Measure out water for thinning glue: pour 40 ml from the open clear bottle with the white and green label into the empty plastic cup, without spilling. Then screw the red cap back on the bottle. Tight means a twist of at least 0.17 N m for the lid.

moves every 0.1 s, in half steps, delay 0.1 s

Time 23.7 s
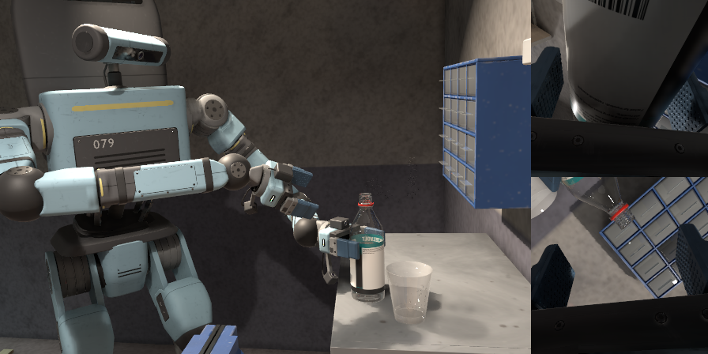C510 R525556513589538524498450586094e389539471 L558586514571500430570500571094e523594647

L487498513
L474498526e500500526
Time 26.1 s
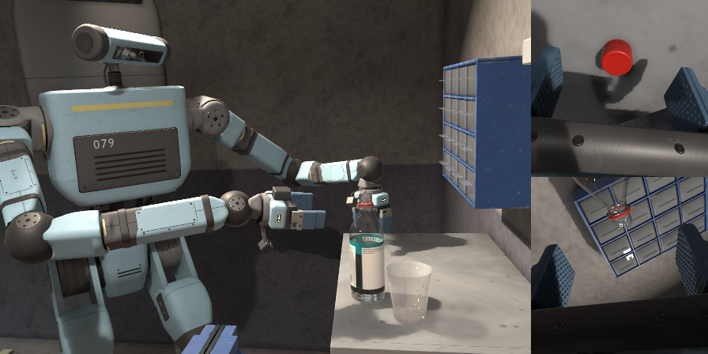C510 R528564513597512519483483597094e386562479 L577605608500600499443501582094e525573692

hold
hold
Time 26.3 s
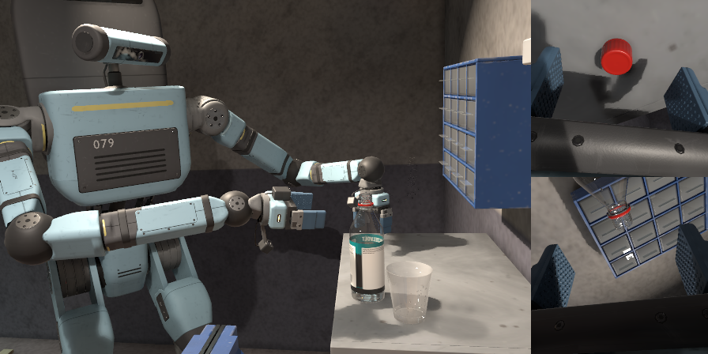C510 R528564513597511519483483597094e386562479 L578605608500600500443500582094e525573692

hold
hold
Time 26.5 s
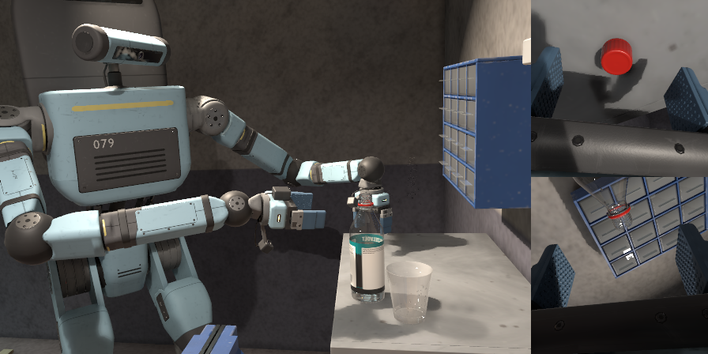C510 R528564513597511519483483597094e386562479 L578605608500600500443500582094e525572692

L500502500
hold
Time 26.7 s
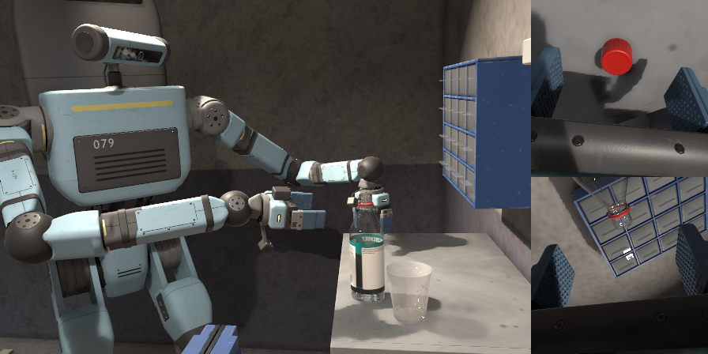C510 R528564513597511519483483597094e386562479 L578605608500600500443500582094e525572692

hold
hold
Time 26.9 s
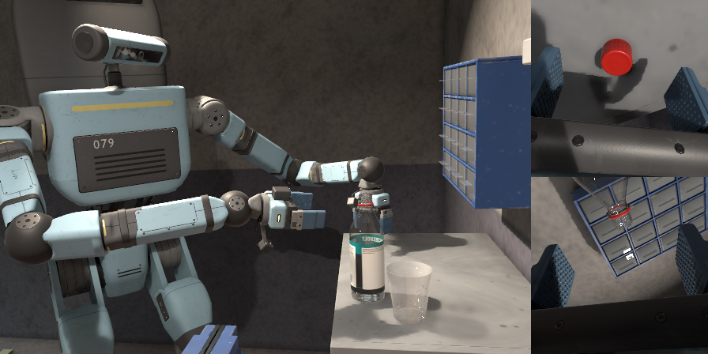C510 R528564513597511519483483597094e386562479 L578606608500600500443500582094e525573692

L505508503500500500462
L510518507
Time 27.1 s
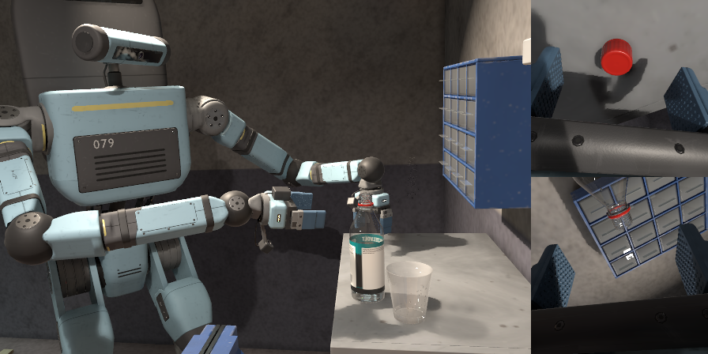C510 R528564513597511519483483597094e386562479 L578606608500600500443500582094e525573692

R502498501 L512530508
L510540507
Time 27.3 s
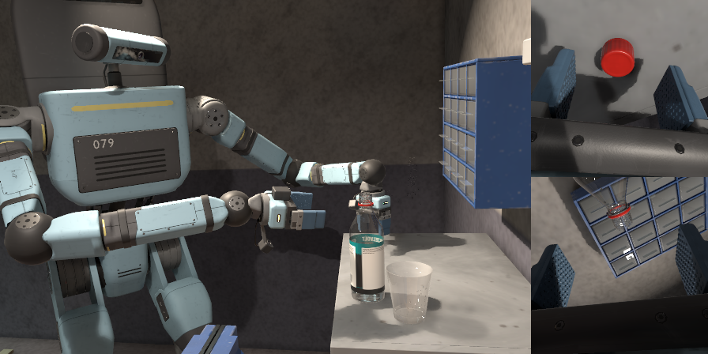C510 R528564513597511519483483597094e386562479 L579608609500600500443500582062e525573692

L508542505
L505536503
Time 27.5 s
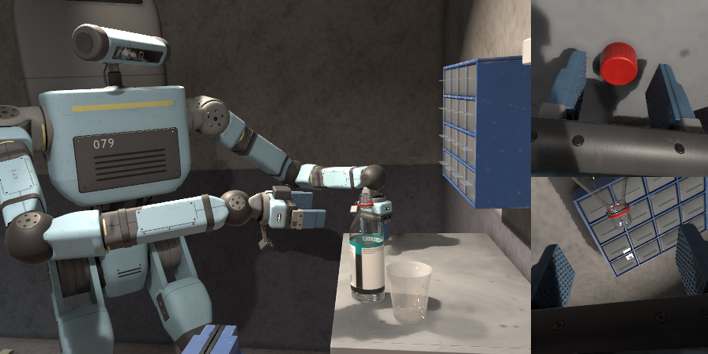C510 R529564513597511519483483597094e387562479 L580612610500600500443500582056e524574692

L502524501
L500512500
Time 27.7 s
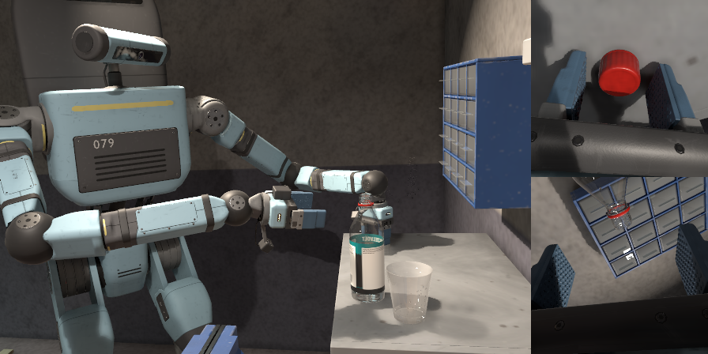C510 R529564513597512519483483597094e387562479 L581617610500600500443500582056e523575692

L500504500
hold
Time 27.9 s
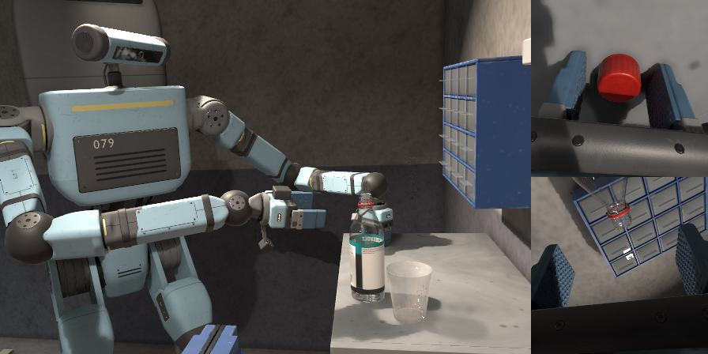C510 R529564513597511519483483597094e387562479 L581618610500600500443500582056e523576692

hold
L500500500500500500460
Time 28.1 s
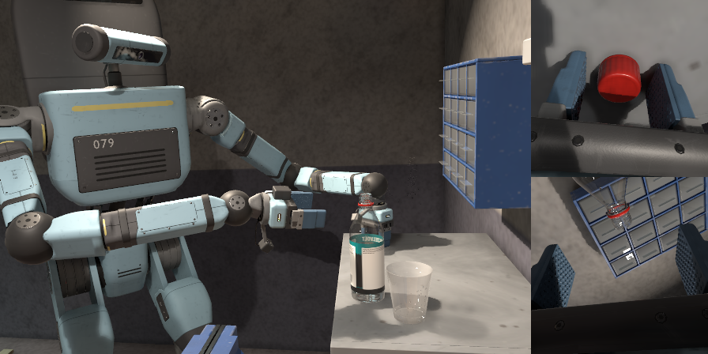C510 R529564513597511519483483597094e387562479 L581618610500600500443500582056e523576692

L500500500500500500460
L500500500500500500460
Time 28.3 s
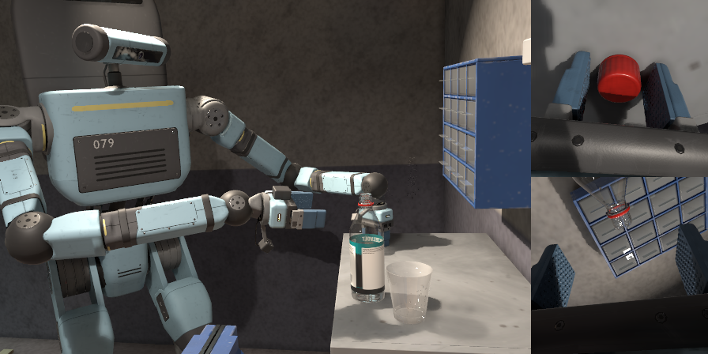C510 R529564513597511519483483597094e387562479 L581618610500600500443500582039e523576692

L500500500500500500466
hold
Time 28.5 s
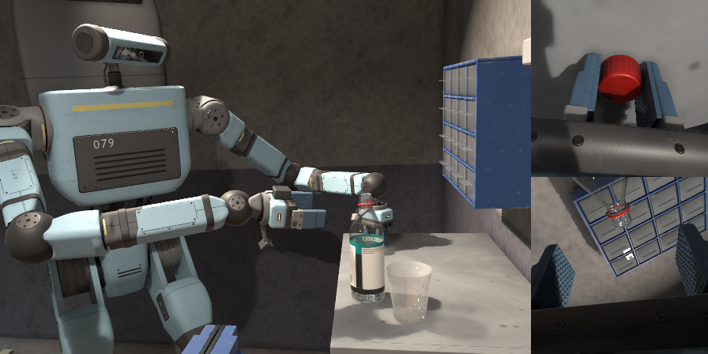C510 R529564513597511519483483597094e387562479 L581618610500600500443500582034e523576692

hold
L500494500
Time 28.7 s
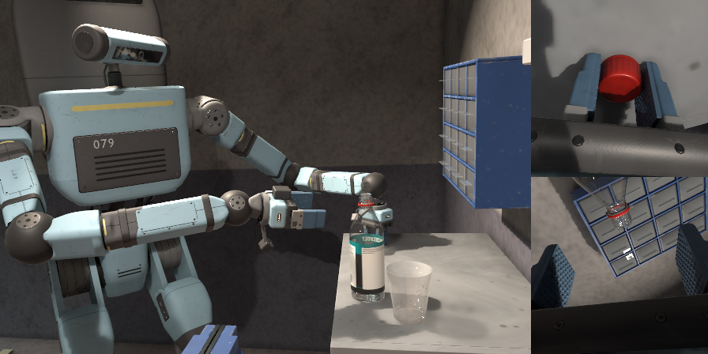C510 R529564513597511519483483597094e387562479 L581618610500600500443500582034e522576692

L500484500
R500502500 L499466494
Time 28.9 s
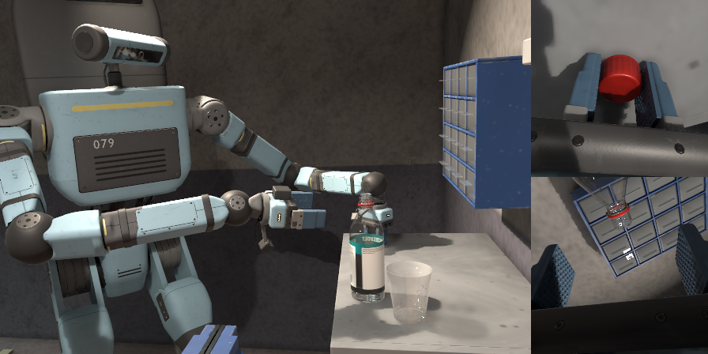C510 R529564513597512519483483597094e387562479 L581617610500600500443500582034e523576692

R500506500498500499500 L497448486500498500500
R503514499497502498500 L493432471
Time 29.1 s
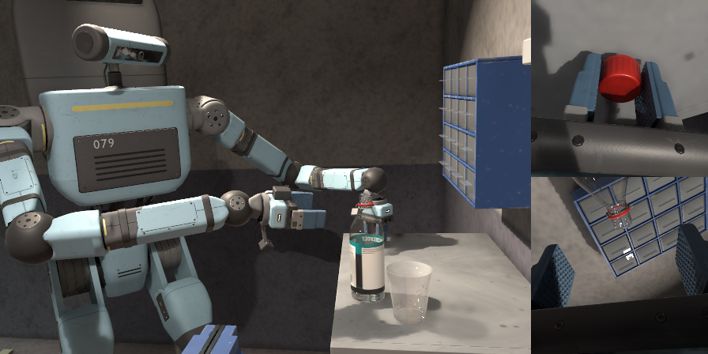C510 R529564513597511519483483597094e387562479 L580612609500600500443500582034e523575692

R507524500496502495500 L486422455500498500500e541466481
R509534501493500493500 L483416439500496500500e564430482
